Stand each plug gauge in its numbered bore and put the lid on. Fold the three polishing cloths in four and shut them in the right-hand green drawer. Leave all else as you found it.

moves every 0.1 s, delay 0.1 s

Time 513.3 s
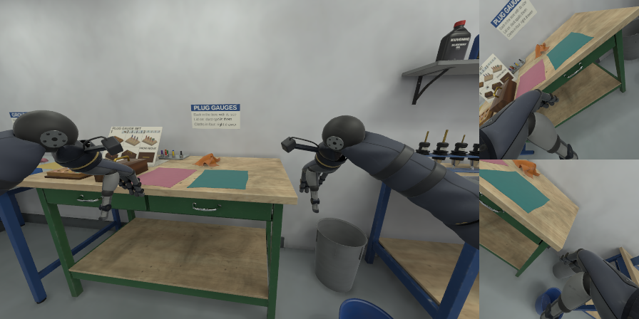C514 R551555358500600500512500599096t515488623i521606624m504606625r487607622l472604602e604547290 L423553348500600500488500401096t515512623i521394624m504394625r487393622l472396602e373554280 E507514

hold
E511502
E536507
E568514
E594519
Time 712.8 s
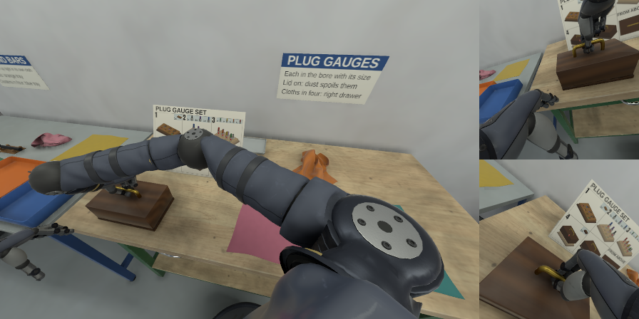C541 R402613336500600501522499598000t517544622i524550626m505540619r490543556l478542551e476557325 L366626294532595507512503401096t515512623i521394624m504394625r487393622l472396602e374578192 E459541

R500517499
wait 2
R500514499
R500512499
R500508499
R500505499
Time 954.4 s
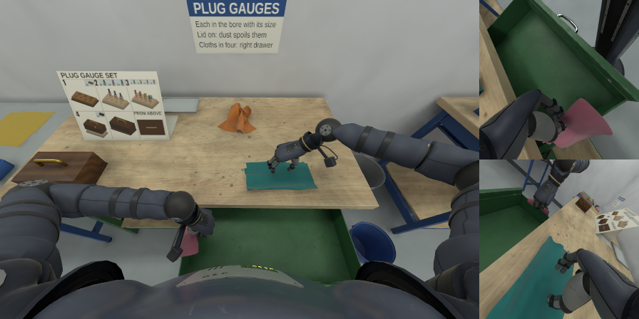C554 R542635336499600500400499496049t515515625i524579626m507579626r490540566l479539560e620567286 L461654281449586501414449502000t517459623i523443625m508445624r490457556l478458551e387588285 E500554

L514514500500500504500
L514515499500500503500
L514516499501500503500
L513516500501500503500
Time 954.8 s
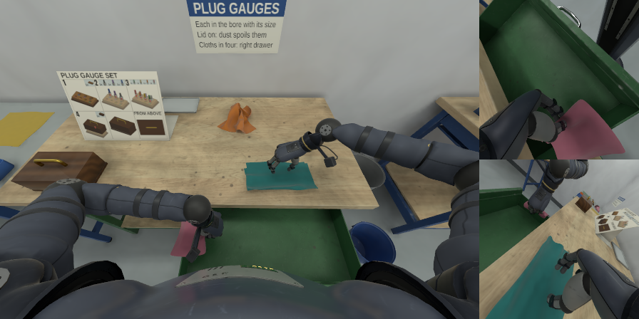C554 R542635336499600500400499496049t515515625i524579626m507579626r490540566l479539560e620567286 L467660281444583501417444502000t517459623i523443625m508445624r490457556l478458551e396595289 E500554

L513515500500500503500
L511511500500500503500e517507507
L507507500
L503504500
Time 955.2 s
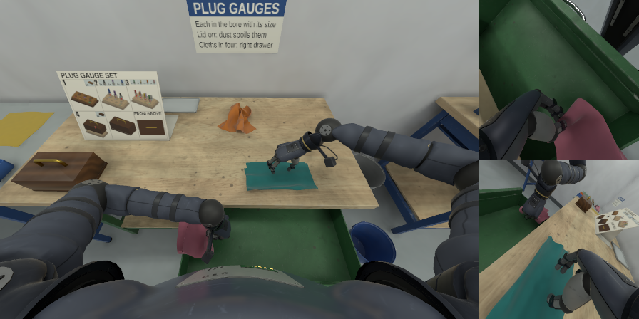C554 R542635336499600500400499496049t515515625i524579626m507579626r490540566l479539560e620567286 L472666281440580501420440502000t517459623i523443625m508445624r490457556l478458551e404599291 E500554

hold
L500500500
hold
hold
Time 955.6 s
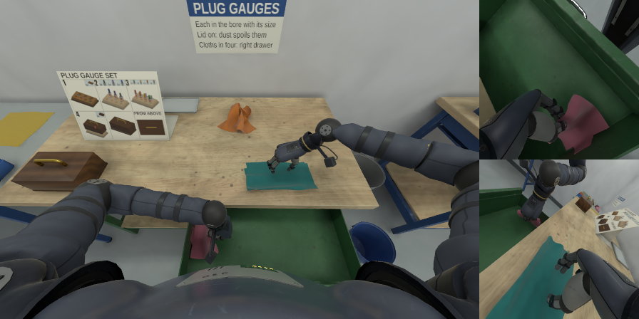C554 R542635336499600500400499496049t515515625i524579626m507579626r490540566l479539560e620567286 L473667281440580501420440502000t517459623i523443625m508445624r490457556l478458551e406600292 E500554

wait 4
L503502500
L506504500
L510507500
L512510500500500499500
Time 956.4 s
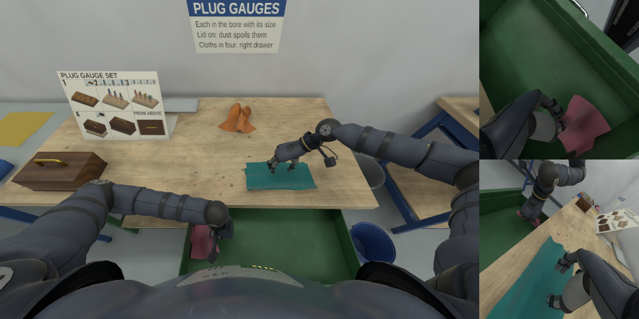C554 R542635336499600500400499496049t515515625i524579626m507579626r490540566l479539560e620567286 L475668281440580501420440502000t517459623i523443625m508445624r490457556l478458551e407601292 E500554

L514511500500500498500
L514511500
L514511500500500498500
L513510500500500498500
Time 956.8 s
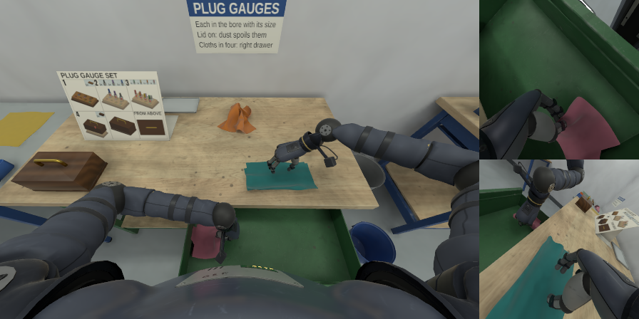C554 R542635336499600500400499496049t515515625i524579626m507579626r490540566l479539560e620567286 L481673281441581501419441502000t517459623i523443625m508445624r490457556l478458551e412604292 E500554

L513509500500500497500
L513509500500500497500
L512509500500500497500
L512508500500500496500
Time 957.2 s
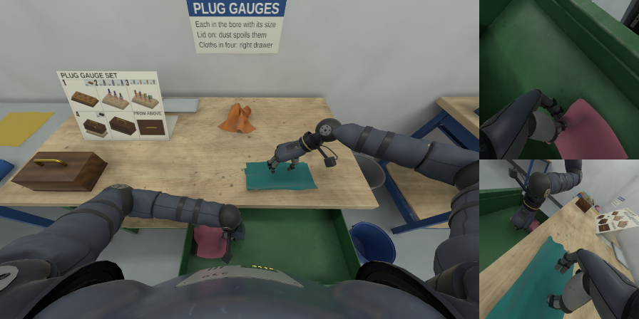C554 R542635336499600500400499496049t515515625i524579626m507579626r490540566l479539560e620567286 L487677281444583501417444502000t517459623i523443625m508445624r490457556l478458551e416607291 E500554

L510507500
L508506499500500498500
hold
hold
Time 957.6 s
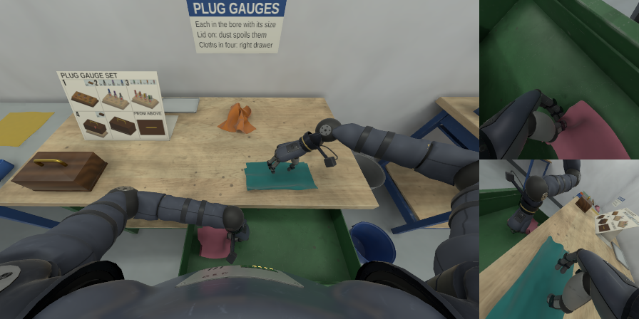C554 R542635336499600500400499496049t515515625i524579626m507579626r490540566l479539560e620567286 L491680281447585501415447502000t517459623i523443625m508445624r490457556l478458551e418609291 E500554

hold
L500500501t501477490i498514495m498510495r500500501
L501499501t499489496i500507497m498504498r500501504l500500502
L502499500t498505500i501497499m499495500r500502509l501503505
L502499500t498508501i501497500m500495501r500501506l501503508
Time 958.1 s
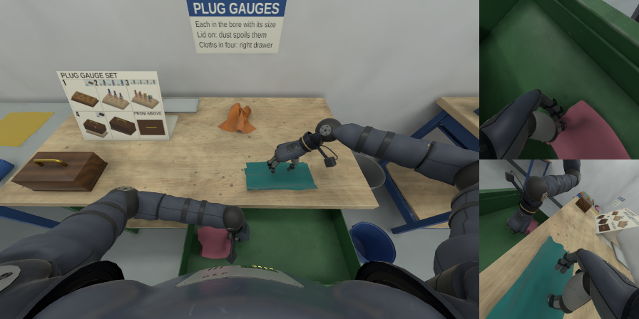C554 R542635336499600500400499496049t515515625i524579626m507579626r490540566l479539560e620567286 L491680281447585501415447502000t517459623i523443625m506444624r490458558l478458552e419609291 E500554

L503499500t498515501i500490500m500489501l501502506
L503498500t499510501i500494501m500494501r500500502
L503498500t500508500i500494500m500494500r500501503
L503498500t500503500l500500501
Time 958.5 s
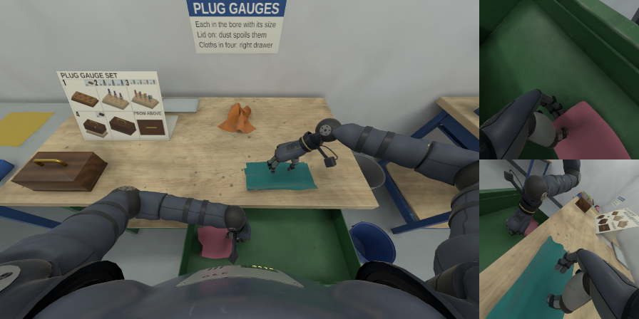C554 R542635336499600500400499496049t515515625i524579626m507579626r490540566l479539560e620567286 L492679281447585501415447502021t515472624i524435625m506435625r490459564l479461559e420609291 E500554

Lt500501500
L501499500
hold
hold
L501497499500500498500
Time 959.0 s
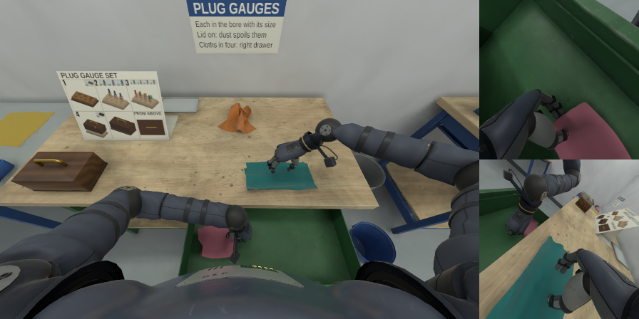C554 R542635336499600500400499496049t515515625i524579626m507579626r490540566l479539560e620567286 L493679281447585501415447502025t515473624i524433625m506433625r490460566l478461560e420609291 E500554

L503493499500500497500t500501500i500499500
L505488500500500495500
L506484501500500494500m500499500
L504482501500500494500
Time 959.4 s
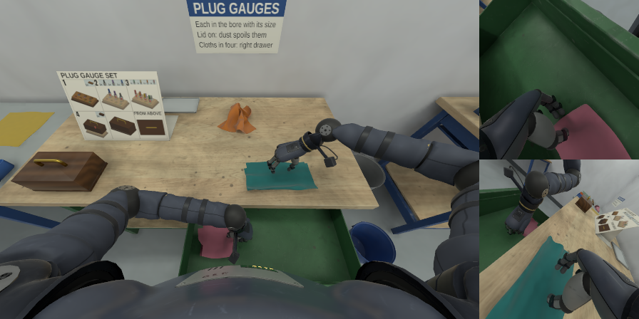C554 R542635336499600500400499496049t515515625i524579626m507579626r490540566l479539560e620567286 L494676281451587501413451502026t515474624i524433625m506433625r490460566l478461560e419608291 E500554

L502480501500500493500t500501500i500499500m500499500
L498474501500500491500e481488502
L494468503500500489500t500501500i500499500m500499500
L491461504499500486500t500501500
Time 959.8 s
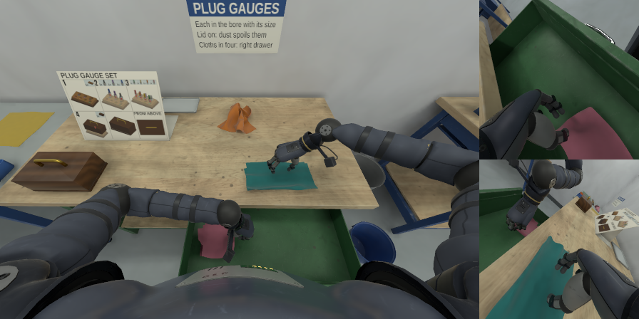C554 R542635336499600500400499496049t515515625i524579626m507579626r490540566l479539560e620567286 L496667282461592501408461502027t515474624i524432625m507432625r490460566l478461560e413605292 E500554

L488456505499500485500t500502500i500499500m500498500
L487455507499500484500m500499500
R500500500 L487457511499499484500i500498500m500498500
R500503500 L485462520500497486500m500499500
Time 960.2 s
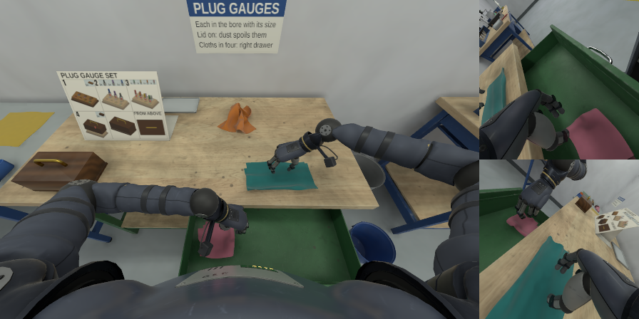C554 R542635336499600500400499496049t515515625i524579626m507579626r490540566l479539560e620567286 L492649284482598500402482503030t515476624i524431625m507430625r490460566l478461560e398596289 E500554

R500507500 L484469528500495490500t500501500m500499500
R500511500 L484477536500494493500
R500514501 L483483542500493494500t500502500i500499500m500499500
R500513501 L483486544500492495500
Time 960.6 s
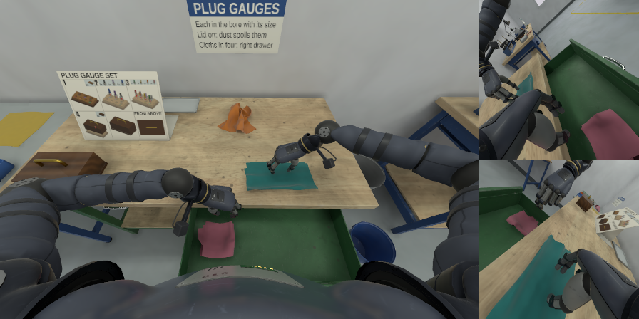C554 R542638336499600500400499496049t515515625i524579626m507579626r490540566l479539560e620568287 L486636295498600500400498496032t515477624i524429625m507429625r490460566l478461560e384584284 E500554

R500510500 L483487544500492496500t500502500i500498500m500498500
R500508500 L484488542501493496500i500499500e492485498
R500506500 L485489539501493496500i500499500
R500504500 L487490533501494497500
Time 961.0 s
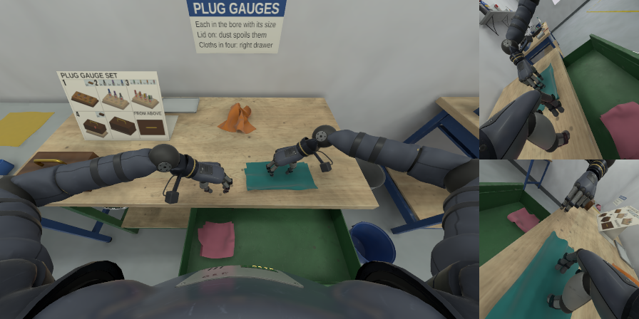C554 R542643336499600500400499496049t515515625i524579626m507579626r490540566l479539560e619571287 L479630314505600501401505485036t515478624i524428625m507428625r490460566l478461560e379577282 E500554

R500504500 L489492527500495497500
R500504500 L493494518
R500503500 L496497511500498499500
R500503499
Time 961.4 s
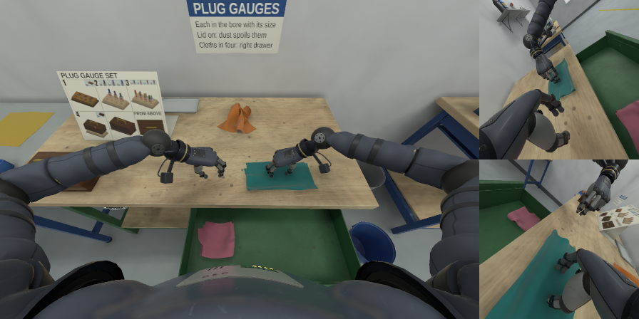C554 R542644336499600500400499496049t515515625i524579626m507579626r490540566l479539560e619571287 L475627325510600501403510479036t515479624i524427625m507427625r490460566l478461560e378575282 E500554

Rm500501500
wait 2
Rt501503500i500498500m500498500l500500499
Rt501508499i499496499m500496499r500501498l500500498
Rt501510499i499495499m500495499r500500497l501500497
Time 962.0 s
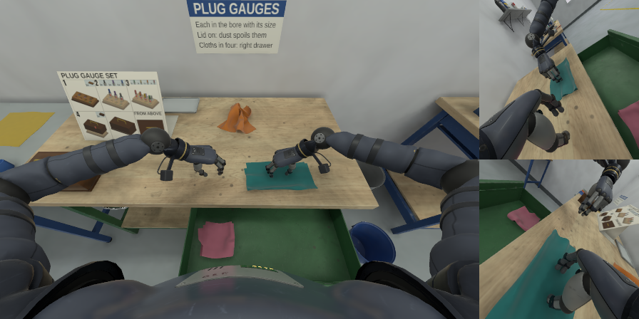C554 R542644336499600501400499496049t515514624i524578626m507578625r490540566l479539560e619571287 L475626327510600502403510478036t515479624i524427625m507427625r490460566l478461560e378575282 E500554

Rr500500497
Rt501510499i500495500m500495500r500500497l501501497
Rr500500497
Rt501510498i500494499m500495499r500500497l500500498
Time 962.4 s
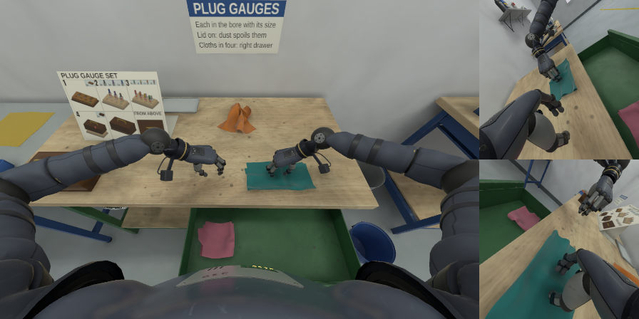C554 R542645336499600500400499496036t515523624i523574625m506573624r490540563l479539557e618571287 L475626326510600502403510478036t515479624i524427625m507427625r490460566l478461560e378575282 E500554

Rt500506499m500496499r500500497l500500498
Rt500502500i500497500l500500498
Rt499498501m500499501r500501498l500501498
Rt499497501m500501501l500500499
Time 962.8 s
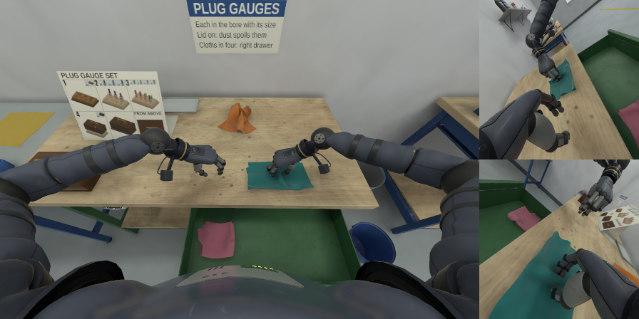C554 R541645336499600500400499496023t516530623i523569624m506568624r490540559l479540554e618572287 L475626326510600502403510478036t515479624i524427625m507427625r490460566l478461560e378575282 E500554

Rt499495501i500501500m500502501r500500502l500500502
Rt500497501m500501500r500500507l500499507
R501502500t500502500i500499500m500498500r499500505l500500504
Rt500508499i500496500m500495499r499501501l500501500
Rt501514496i500493499m499492498r500500497l501500497
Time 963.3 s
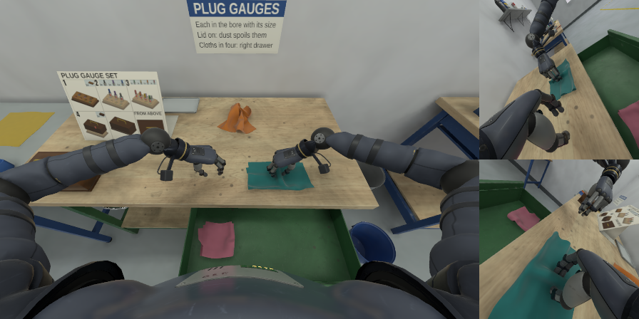C554 R541645336499600500400499496025t515529623i523569624m506568624r490540564l479539558e619572287 L475626327510600502403510478036t515479624i524427625m507427625r490460566l478461560e378575282 E500554

Rt501514496i499493499r500500497l501501498
Rt501508498r500500497l501501498
Rt500500501i500498500m500499500r500500497l500501498
Rt500497502i501500501m501500501r500501497l500500498
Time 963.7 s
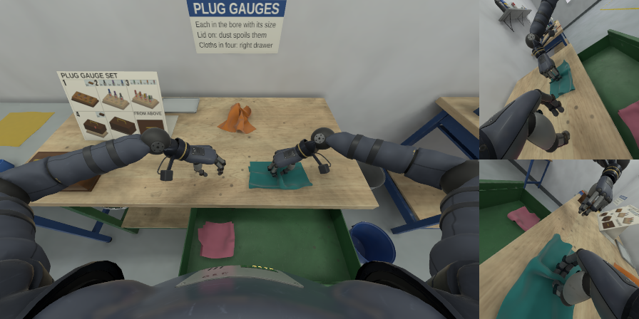C554 R542645336499600500400499496008t516540621i523563624m506562623r490541561l479540555e619572287 L475626326510600502403510478036t515479624i524427625m507427625r490460566l478461560e378575282 E500554

Rt500496501l500500498
Rt500496502
Rr500501501l500500501
Rt499497501r500500502l500500502
Rm500500501r500500503l500499503
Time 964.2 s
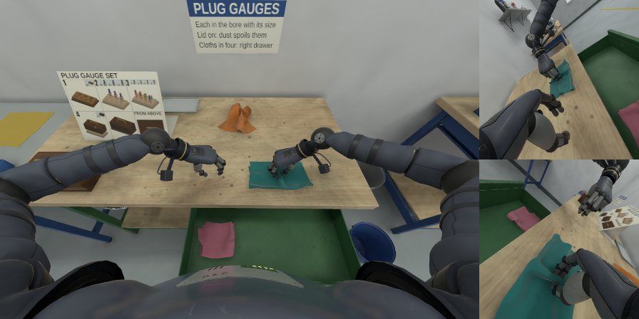C554 R541645336499600500400499496012t516536623i523563625m507562624r490542558l478541553e619572287 L475626327510600502403510478036t515479624i524427625m507427625r490460566l478461560e378575282 E500554

Rr500499503l501499503
Rt500497501l500500502
Rt500496501i500501500m500501500r500500502l500500502
Ri500500501r500499504l500499504
Rm500500501l501499503
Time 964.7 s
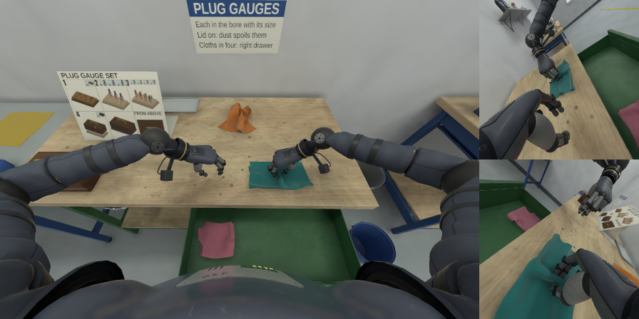C554 R541645336499600500400499496013t515534623i523563625m507562625r490541562l478540556e619572287 L475626327510600502403510478036t515479624i524427625m507427625r490460566l478461560e378575282 E500554

Rt500498501i500501501
Rt500506499i500498499m500497499l500500499
Rt501514496i499494498m499493497r500500497l500500497
Rt501515495i499493498m499493497l501500497
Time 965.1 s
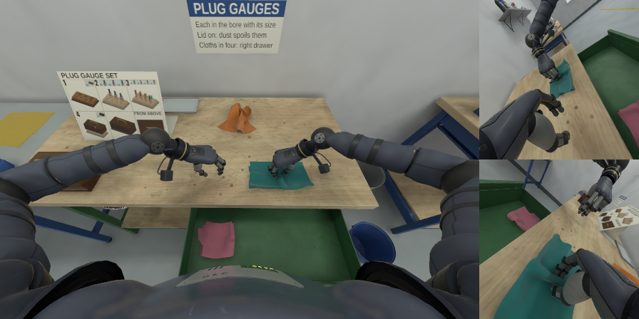C554 R542645336499600500400499496012t515535624i523562625m507561625r490540565l479539559e619572287 L475626327510600502403510478036t515479624i524427625m507427625r490460566l478461560e378575282 E500554

Rt502519492i499491497m499491496
Rt503522490i499489496m500490495r500500497l501501498
Rt504522490m500490495l500500498
Ri498491497r500500497l500500498
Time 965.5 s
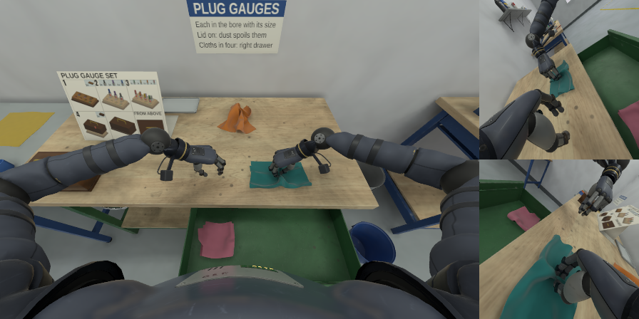C554 R542645336499600500400499496000t514542621i523558624m506557623r491540562l479539556e618572287 L475626326510600502403510478036t515479624i524427625m507427625r490460566l478461560e378575282 E500554

Rt504519491i498490496m499491496r500500497l500500498
Rm499490496l500501498
Rt504520491r500501498l500501498
hold
Ri498489496m499489495r499501498l500501499
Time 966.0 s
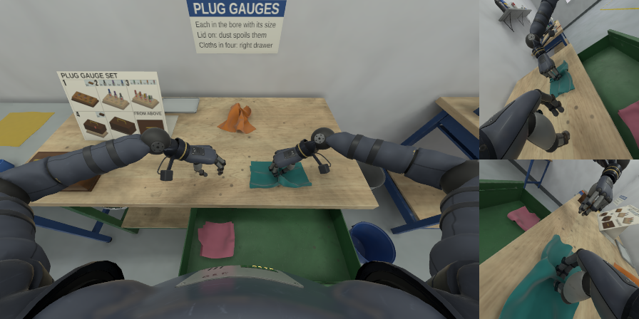C554 R542645336499600500400499496000t514543621i523558624m506557624r491541558l479540552e618572287 L475626326510600502403510478036t515479624i524427625m507427625r490460566l478461560e378575282 E500554

Rr499501499l500501499
hold
R500500500t504521491r500502499l500501499
R500497500i499489496
R500493500
R500489500i499488496m500488495
R500487500e502491501
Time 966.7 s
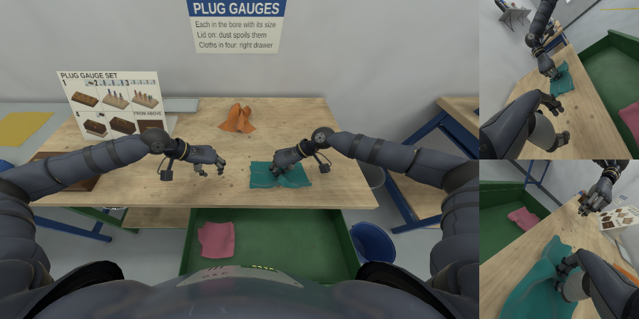C554 R542644336499600500400499496000t514543622i523558624m506557624r490543556l478542551e619571287 L475626326510600502403510478036t515479624i524427625m507427625r490460566l478461560e378575282 E500554

R500487500t504522490i498487496m499487494
R500488500t504523489i497487495
R499488500m498487494
R499488500
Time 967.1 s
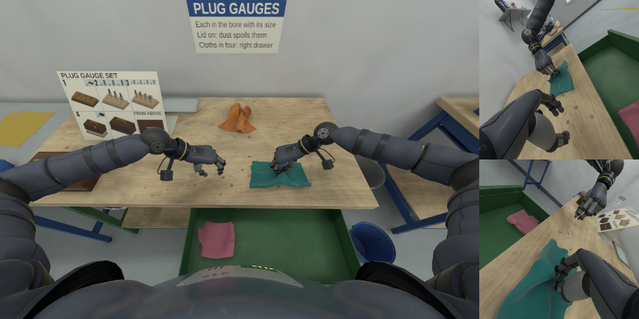C554 R542638336499600500400499496000t514542622i524557625m506557625r490543556l478542551e620568287 L475626326510600502403510478036t515479624i524427625m507427625r490460566l478461560e378575282 E500554

R500488500
R500487500
R500487500m500487493
R500489500
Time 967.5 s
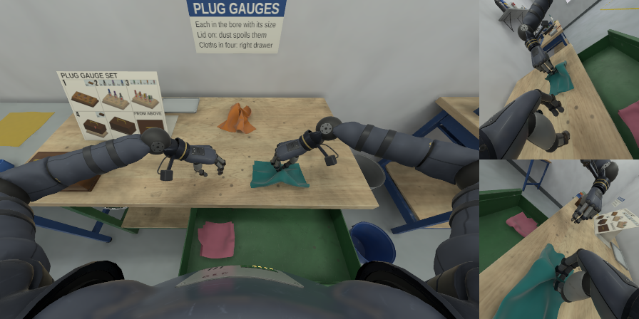C554 R541633336499600500400499496000t514542622i523557625m506556625r490543556l478542551e620566286 L475626326510600502403510478036t515479624i524427625m507427625r490460566l478461560e378575282 E500554

R500491500
R500494500i498487495
hold
hold
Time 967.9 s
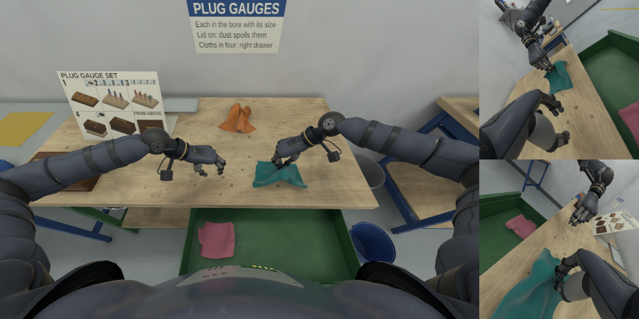C554 R541629336499600500400499496000t515542622i523557625m508556625r490543556l478542551e621565286 L475626326510600502403510478036t515479624i524427625m507427625r490460566l478461560e378575282 E500554

Rt504524489
hold
R500498499
R500495499i497486494m498486493
R500491499
R500488498
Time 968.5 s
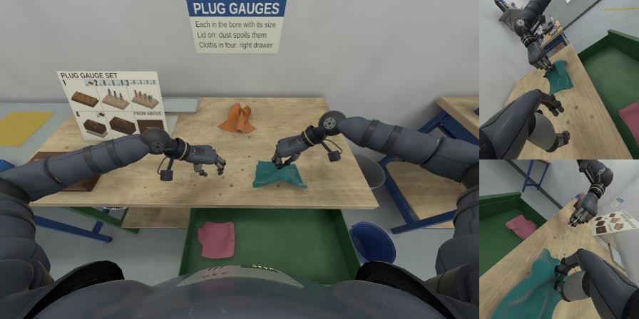C554 R541628336499600500400499496000t515543623i524557625m508557625r490543556l478542551e621564286 L475626326510600502403510478036t515479624i524427625m507427625r490460566l478461560e378575282 E500554

R501486498t503525488
R501486498
R501487498
R502487498
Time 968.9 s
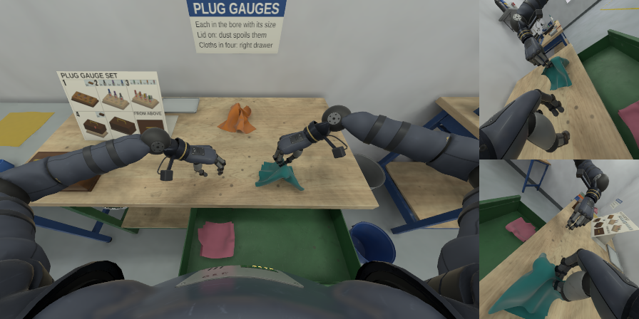C554 R542623335499600500400499496000t515543623i524557625m509557625r490543556l478542551e622562285 L475626326510600502403510478036t515479624i524427625m507427625r490460566l478461560e378575282 E500554

R502486497
R502485497e504490497
R503485496
R504484495
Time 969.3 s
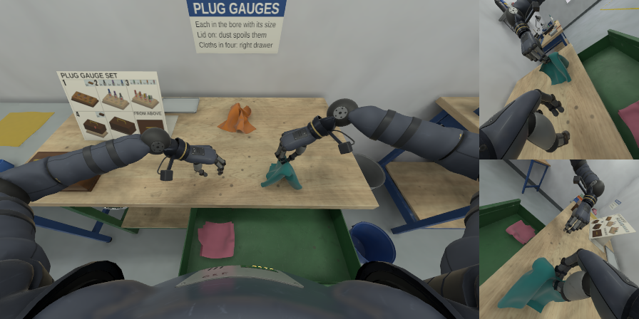C554 R542617334499600500400499496000t515543623i524557625m509557625r490543556l478542551e623559284 L475626326510600502403510478036t515479624i524427625m507427625r490460566l478461560e378575282 E500554

R505483494
R505484493 L500500500
R504486494
R503489496
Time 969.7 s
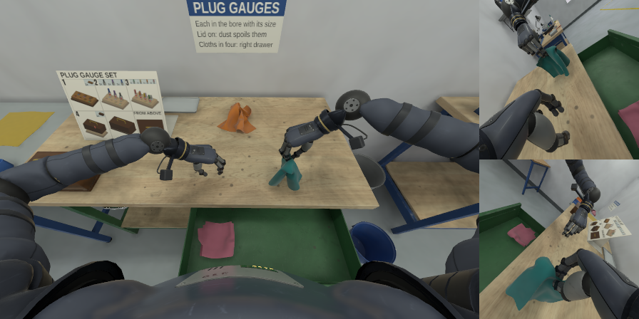C554 R544609332499600500400499496000t515543623i524557625m509557625r490543556l478542551e626556281 L475626327510600502403510478036t515479624i524427625m507427625r490460566l478461560e378575282 E500554

R501493497
R501497499
hold
hold
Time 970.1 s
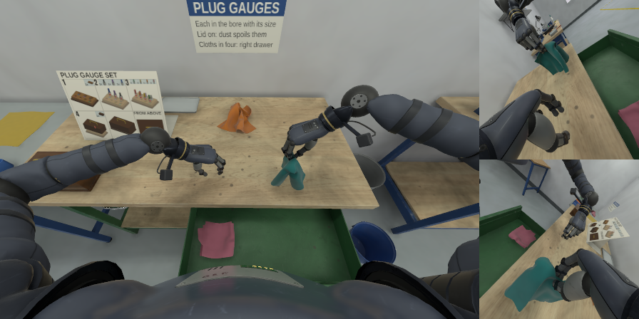C554 R545606330499600500400499496000t515543623i524557625m509557625r490543556l478542551e627555280 L475626327510600502403510478036t515479624i524427625m507427625r490460566l478461560e378575282 E500554

hold
hold
hold
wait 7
R502500497
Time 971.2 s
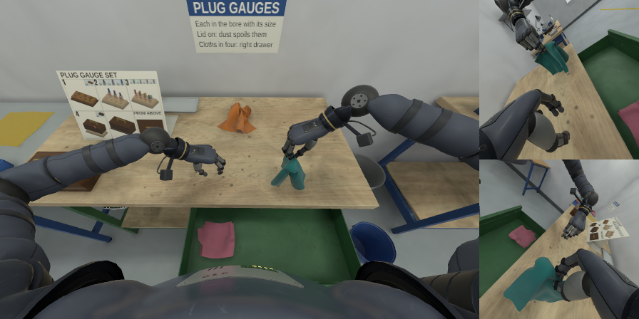C554 R545606330499600500400499496000t515543623i524557625m509557625r490543556l478542551e627555280 L475626327510600502403510478036t515479624i524427625m507427625r490460566l478461560e378575282 E500554

R506500493
R512500488500501500500
R517500482
R522500477
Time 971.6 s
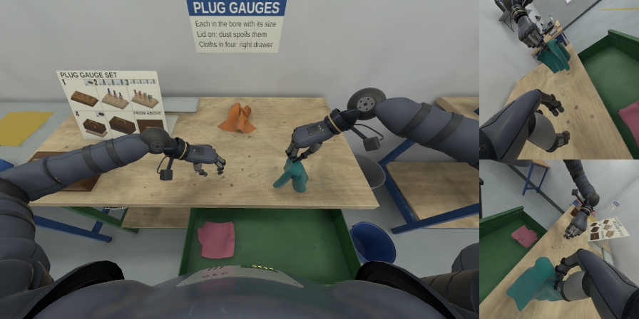C554 R549606327499600500400499497000t515543623i524557625m509557625r490543556l478542551e629555276 L475626326510600502403510478036t515479624i524427625m507427625r490460566l478461560e378575282 E500554

R526501473500501500500
R527501472
R527500472
R527500472499501499500
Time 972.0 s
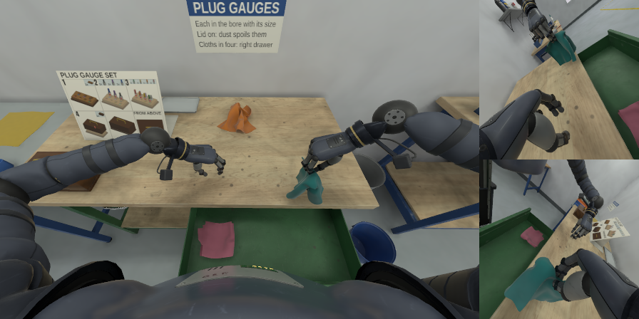C554 R560607316499600501400499498000t515543623i524557625m509557625r490543556l478542551e635554262 L475626327510600502403510478036t515479624i524427625m507427625r490460566l478461560e378575282 E500554

R527501472
R527501472
R527501472500501500500
R528501473
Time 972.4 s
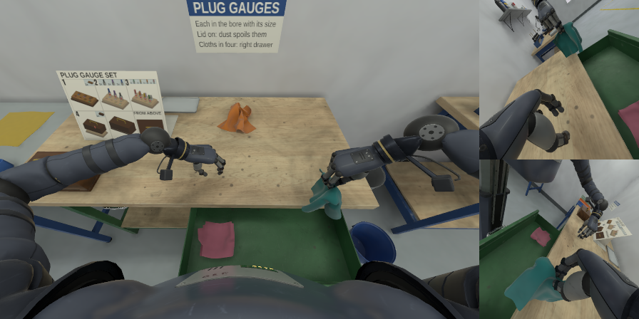C554 R571607303500600500400500500000t515543623i524557625m509557625r490543556l478542551e638551244 L475626327510600502403510478036t515479624i524427625m507427625r490460566l478461560e378575282 E500554

R529502475
R530504478499501499500
R531506480
R531508484
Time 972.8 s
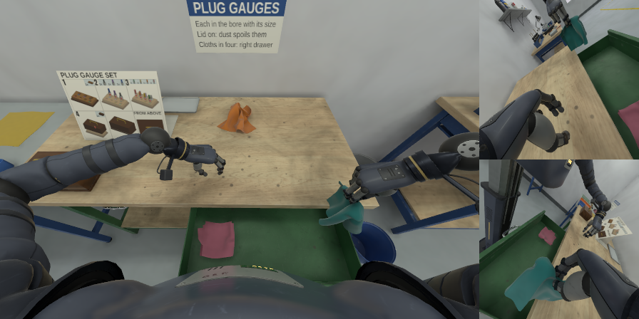C554 R584608293500600500400500501000t515543623i524557625m509557625r490543556l478542551e638548227 L475626327510600502403510478036t515479624i524427625m507427625r490460566l478461560e378575282 E500554

R530509487500500499500e496498479
R530510489500500498500
R531510491
R532511492499500498500
